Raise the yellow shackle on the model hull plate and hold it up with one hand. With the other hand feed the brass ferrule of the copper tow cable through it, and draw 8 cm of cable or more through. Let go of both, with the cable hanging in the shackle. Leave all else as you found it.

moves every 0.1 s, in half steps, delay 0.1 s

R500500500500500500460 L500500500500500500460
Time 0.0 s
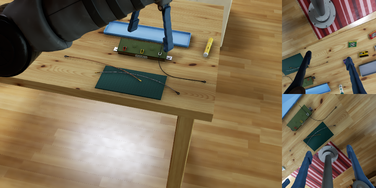C540 R515644482500600500572500431124e529551404 L424657510500600500428500569124e342605500

R498506504500506502460 L510504503504510498460
R495514512500514502460 L523510508510528497460
R490524521500524504500 L539516512517548494500
R487530529499532506460 L549520517521562492460
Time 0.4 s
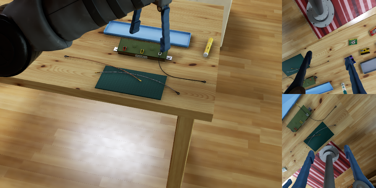C540 R515646483499600500567501426084e528551407 L427658511502600504437498578098e344608499

R485534533499538506460 L554522519523570490460e526568480
R485536533499540506460 L558522520525572490460e526572477
R485538533499540506460 L561522518525572490460e525574474
R485538533499538508460 L559522518527572489460
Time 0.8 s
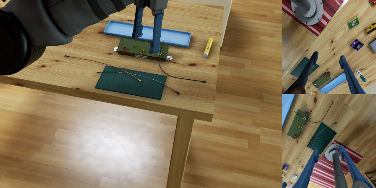C540 R512652489496600499549502413049e526550415 L436662514511598515474489596055e349619496

R485536533501538508464 L561522518527574489460
R484536535501540508500 L558524520527574489460
R485536533501540506500 L561522518527574489460
R484536535499540506500 L561524518527572489461
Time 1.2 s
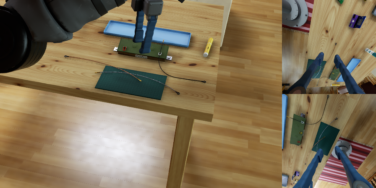C540 R510658495491600501528503404026e524551423 L447666517524595521514475596015e352629491

R484536535499538506500 L561522518527572489500
R484536535499538506500 L561522516525572488500
R485538533499540508500 L559522516525574488500
R485536533501540508500e497522532 L559522516525574488500
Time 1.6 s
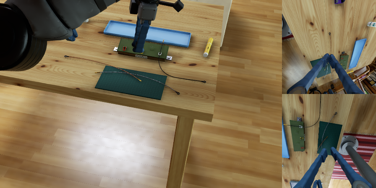C540 R507663500488599502508503400013e523552429 L455669520537590521546462580000e353633489

R485536533501540508500e503530526 L559522516527574489500
R485536533501540506500e504532524 L561522516527574489500
R485538533499538506500 L561520516525574488500
R484538535499538506500 L559522516525572488500
